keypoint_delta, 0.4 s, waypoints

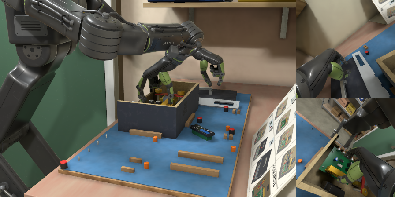R 24 296 971, 5 100 5, -93 3 36, 73, tips 16 2 125, 24 91 126, 6 90 126, -10 40 65, -21 39 59. L 248 301 1197, 17 98 -6, -93 18 33, 8, tips 15 -31 124, 16 -64 125, 6 -44 74, -10 -40 66, -21 -39 60. Base. Camera 390, 0 29 96, 100 1 0

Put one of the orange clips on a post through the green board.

R511478496465501504541499496t499518500i500480500m500479500r500500501l500500500 L500500500504499498496501501t500500500i500501500m500500500r500500500l500500500 B500500500
